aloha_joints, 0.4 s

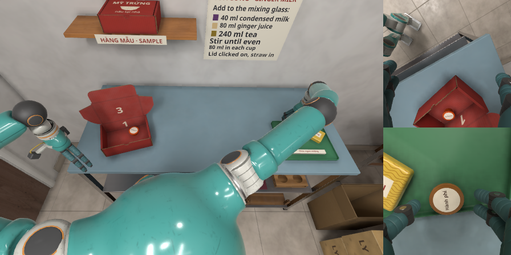R joints 59 105 -94 50 142 -63 -115, 264 -789 46, 1 0 -100, 49 87 0, 71, tips 0 -44 146, 12 43 147, -12 44 147. L joints 100 82 -62 124 106 -94 -81, 394 231 204, -1 0 -100, 84 54 -1, 126, tips 0 75 146, 12 -74 146, -12 -74 147. Torso joints 437. Base. Camera -79 -18 833, 54 -26 -80, -41 -91 2
[1.747, 1.433, -1.089, 2.164, 1.854, -1.640, -1.407, 1.00, 0.000, 0.075, 0.146, 0.012, -0.074, 0.146, -0.012, -0.074, 0.147, 1.031, 1.836, -1.646, 0.869, 2.482, -1.104, -2.000, 0.56, 0.000, -0.044, 0.146, 0.012, 0.043, 0.147, -0.012, 0.044, 0.147, 0.437, 0.000, 0.000, 0.000]

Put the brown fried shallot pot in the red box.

[1.747, 1.433, -1.089, 2.164, 1.853, -1.640, -1.407, 1.00, 0.000, 0.075, 0.146, 0.012, -0.074, 0.146, -0.012, -0.074, 0.146, 0.989, 1.792, -1.653, 0.846, 2.524, -1.063, -2.019, 0.57, 0.000, -0.045, 0.146, 0.012, 0.044, 0.147, -0.012, 0.044, 0.147, 0.437, 0.000, 0.000, 0.000]
